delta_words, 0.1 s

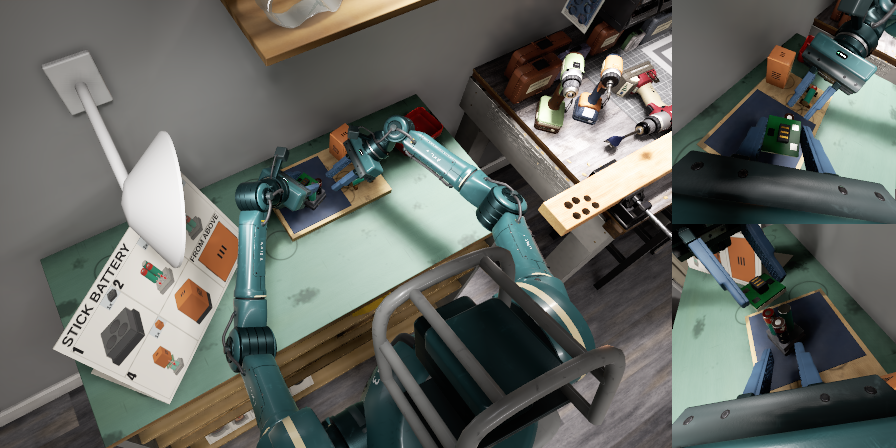R 34 1069 702, -71 64 -28, -36 0 93, 30. L -37 1020 662, 47 65 60, 80 -1 -61, 46. Base. Camera 2014, 3 88 47, 100 -4 0

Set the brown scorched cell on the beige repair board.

R left 15 down 4 near 5 ccw 1 L left 15 up 3 near 19 tipaway 0 close 4 B500500500
